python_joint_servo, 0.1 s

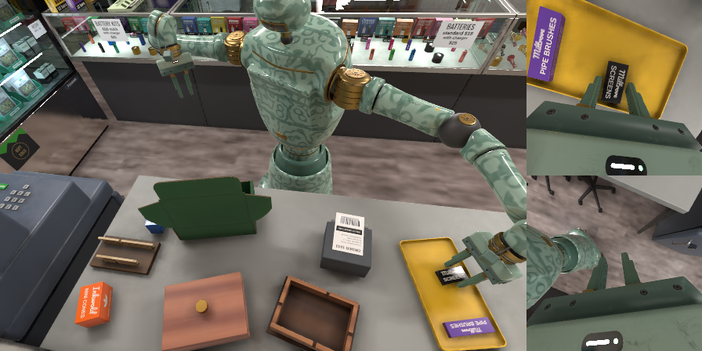R joints 99 66 -47 129 -111 125 -40, 399 -234 1050, 15 31 -94, 91 -42 0, 26. L joints 110 95 -102 51 -93 99 -118, 359 723 863, 32 -26 -91, -64 -77 0, 43. Torso joints 207. Base. Camera 839 537 1601, -45 -44 -78, -64 76 -6
right.servo_j([1.732, 1.145, -0.823, 2.255, -1.932, 2.177, -0.701])
right.gripper.move(0.026)
left.servo_j([1.922, 1.665, -1.784, 0.891, -1.615, 1.732, -2.057])
left.gripper.move(0.043)
torso.move(0.207)
base.move(0.000, 0.000, 0.000)

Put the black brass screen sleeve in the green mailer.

left.servo_j([1.921, 1.667, -1.784, 0.897, -1.617, 1.729, -2.052])
left.gripper.move(0.040)
